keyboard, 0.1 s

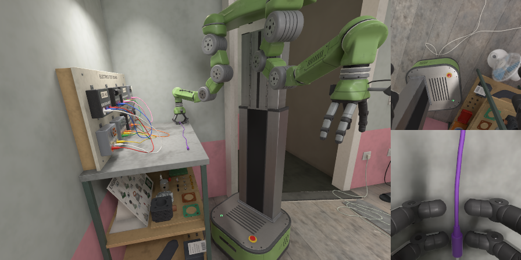R -145 352 1393, 0 100 0, -95 0 -32, 16, tips 18 -16 130, 18 16 130, -18 16 130, -18 -15 130. L 422 179 491, 0 100 0, -86 0 -51, 126, tips 18 74 147, 18 -74 147, -18 -74 147, -18 74 147. Base. Camera 1199, -2 28 96, 100 7 0

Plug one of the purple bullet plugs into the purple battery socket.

R> x7 thumb 0 1 0 index 0 -1 0 middle 0 -1 0 ring 0 1 0
